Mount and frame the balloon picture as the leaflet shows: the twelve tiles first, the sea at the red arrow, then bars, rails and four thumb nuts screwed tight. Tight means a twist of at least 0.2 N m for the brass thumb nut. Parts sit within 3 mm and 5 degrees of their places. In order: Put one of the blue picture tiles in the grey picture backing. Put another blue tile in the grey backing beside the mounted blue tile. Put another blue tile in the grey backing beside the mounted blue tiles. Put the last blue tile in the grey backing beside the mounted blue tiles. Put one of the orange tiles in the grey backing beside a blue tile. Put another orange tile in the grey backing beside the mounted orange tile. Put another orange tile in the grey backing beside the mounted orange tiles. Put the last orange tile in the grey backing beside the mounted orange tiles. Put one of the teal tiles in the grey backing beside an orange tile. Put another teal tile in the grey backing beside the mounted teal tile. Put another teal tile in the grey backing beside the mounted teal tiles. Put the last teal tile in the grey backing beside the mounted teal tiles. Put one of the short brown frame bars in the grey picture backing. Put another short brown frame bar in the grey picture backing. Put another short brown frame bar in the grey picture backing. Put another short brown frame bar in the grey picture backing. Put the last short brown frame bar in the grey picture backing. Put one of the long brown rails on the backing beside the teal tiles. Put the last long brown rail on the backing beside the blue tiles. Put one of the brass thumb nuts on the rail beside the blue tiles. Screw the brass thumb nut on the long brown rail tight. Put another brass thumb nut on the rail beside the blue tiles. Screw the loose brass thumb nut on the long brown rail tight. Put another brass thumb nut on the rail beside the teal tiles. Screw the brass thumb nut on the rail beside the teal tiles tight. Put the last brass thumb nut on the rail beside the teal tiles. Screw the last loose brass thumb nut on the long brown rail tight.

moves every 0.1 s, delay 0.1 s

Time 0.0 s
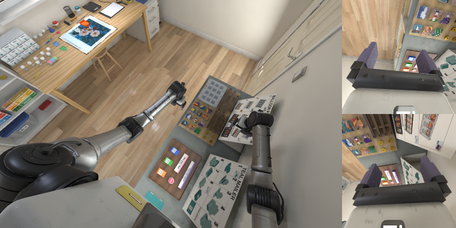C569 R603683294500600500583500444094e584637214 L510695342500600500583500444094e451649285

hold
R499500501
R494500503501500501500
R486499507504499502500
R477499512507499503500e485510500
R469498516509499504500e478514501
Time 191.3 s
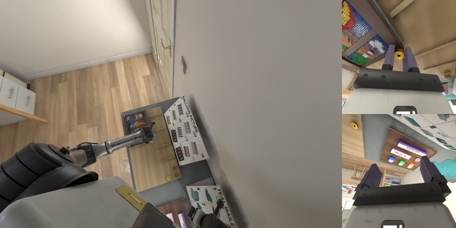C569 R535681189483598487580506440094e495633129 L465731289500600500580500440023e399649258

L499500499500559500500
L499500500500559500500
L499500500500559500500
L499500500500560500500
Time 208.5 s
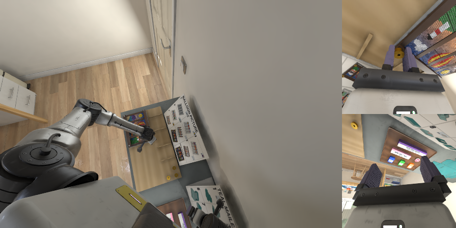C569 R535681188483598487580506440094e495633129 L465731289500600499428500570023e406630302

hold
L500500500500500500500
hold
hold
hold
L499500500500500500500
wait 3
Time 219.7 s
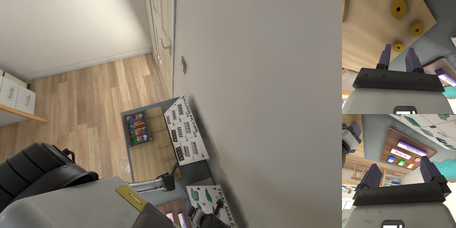C569 R535681189483598487580506440094e495633129 L499734224500600500574500433037e425654217

L500514501
L500510500
hold
L500502500
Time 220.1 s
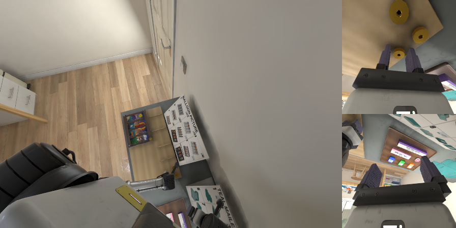C569 R535681189483598487580506440094e495633129 L499739225500600500574500433037e427655218

hold
L500500500
L500500500500500500463
hold
L500500500
hold
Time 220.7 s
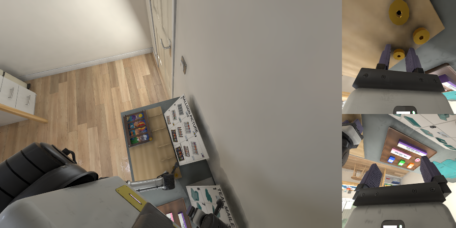C569 R535681189483598487580506440094e495633129 L499739225500600500574500433037e427655218

hold
hold
hold
hold
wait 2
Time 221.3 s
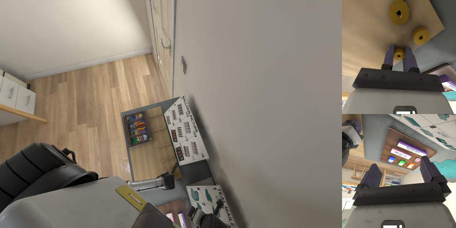C569 R535681189483598487580506440094e495633129 L499739225500600500574500433024e427655218

L500498500
L500487500e493500501
L498475503500499500500
L493467516500489500500
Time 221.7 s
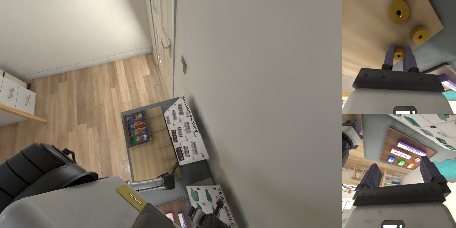C569 R535681188483598487580506440094e495633129 L499736225500600500574500433024e425654218

L487467533500478500500
L480478549500467500500
L475490559500461500500
L474498563500457500500
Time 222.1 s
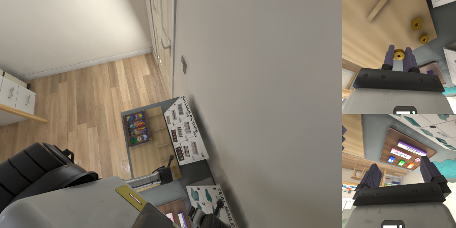C569 R535681189483598487580506440094e495633129 L493725239500600500593500462024e419653216

L475500563500457501500
L475500563500457501500e508503506
L474500563501458501500
L474500564501458500500
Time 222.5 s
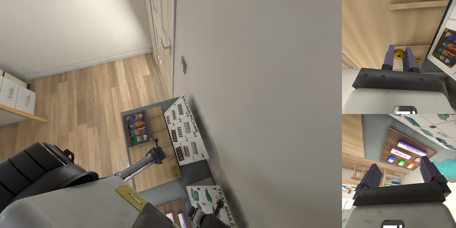C569 R535681188483598487580506440094e495633129 L482725265500600499597500522024e421654218

L474500562500457500500
L474500562500457500500
L474500562501458501500
L475500563501458501500e523507532
